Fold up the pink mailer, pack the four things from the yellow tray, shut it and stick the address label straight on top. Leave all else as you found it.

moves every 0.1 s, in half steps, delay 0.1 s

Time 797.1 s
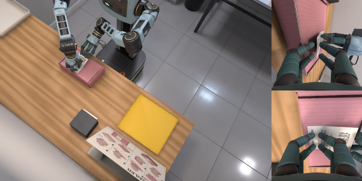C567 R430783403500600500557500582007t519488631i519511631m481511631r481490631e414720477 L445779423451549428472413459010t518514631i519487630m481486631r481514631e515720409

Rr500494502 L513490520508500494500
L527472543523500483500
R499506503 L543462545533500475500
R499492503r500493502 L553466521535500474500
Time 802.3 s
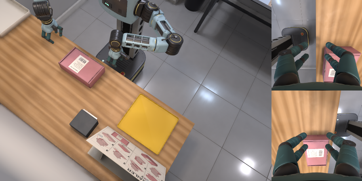C567 R400756436500600500557500582050t519467631i519533631m481533631r481466631e385704512 L494770410500600500444500417045t518531631i519470631m481469631r481530631e570718410

hold
hold
R500498504
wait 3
R501500502
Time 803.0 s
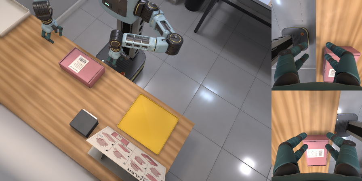C567 R400756437500600500557500582050t519467631i519533631m481533631r481466631e385704512 L494770410500600500444500417045t518531631i519470631m481469631r481530631e570718410

hold
hold
hold
hold
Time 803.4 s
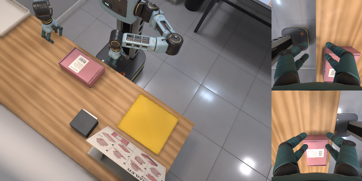C567 R400756437500600500557500582050t519467631i519533631m481533631r481466631e385704512 L494770410500600500444500417045t518531631i519470631m481469631r481530631e570718410

hold
hold
hold
hold
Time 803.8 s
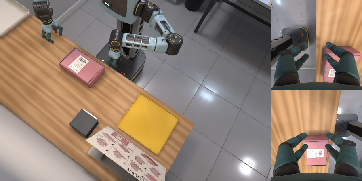C567 R400756437500600500557500582050t519467631i519533631m481533631r481466631e385704512 L494770410500600500444500417045t518531631i519470631m481469631r481530631e570718410

done
